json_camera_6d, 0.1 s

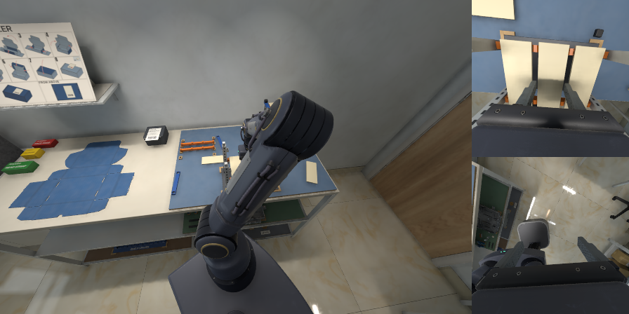R 512 263 207, 0 66 75, 61 60 -52, 110. L 68 39 741, 1 66 75, 99 -10 7, 56. Base. Head 53 49. Camera 726, 0 -66 -75
{"right": {"position": [0.512, 0.263, 0.207], "rotation": [0.796, -0.454, 0.400, 0.605, 0.599, -0.524], "gripper": 0.110}, "left": {"position": [0.068, 0.039, 0.741], "rotation": [-0.120, -0.747, 0.654, 0.993, -0.096, 0.072], "gripper": 0.056}, "base": [0.000, 0.000, 0.000], "head": [0.921, 0.850]}

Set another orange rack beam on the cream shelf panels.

{"right": {"position": [0.512, 0.263, 0.206], "rotation": [0.796, -0.454, 0.400, 0.605, 0.599, -0.524], "gripper": 0.110}, "left": {"position": [0.062, 0.016, 0.734], "rotation": [-0.129, -0.746, 0.654, 0.992, -0.102, 0.079], "gripper": 0.030}, "base": [0.000, 0.000, 0.000], "head": [0.918, 0.849]}
